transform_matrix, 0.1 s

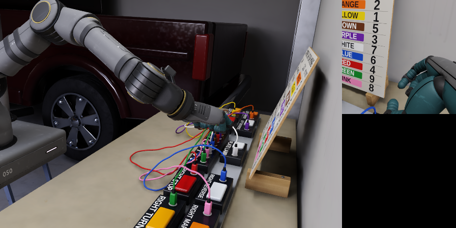R 647 115 196, 2 71 -71, 100 1 4, 12, tips 15 22 90, 14 56 92, 5 37 62. Base. Camera 773 -548 432, -32 90 -29, 94 35 6
matrix: -0.035 0.999 0.025 0.647 0.707 0.007 0.707 0.115 0.706 0.043 -0.706 0.196; gripper: 0.012; thumb: 0.015 0.022 0.090; index: 0.014 0.056 0.092; middle: 0.005 0.037 0.062
base: 0.000 0.000 0.000

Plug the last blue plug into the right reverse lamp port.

matrix: -0.036 0.999 0.020 0.582 0.706 0.012 0.708 0.092 0.707 0.040 -0.706 0.205; index: 0.014 0.057 0.092
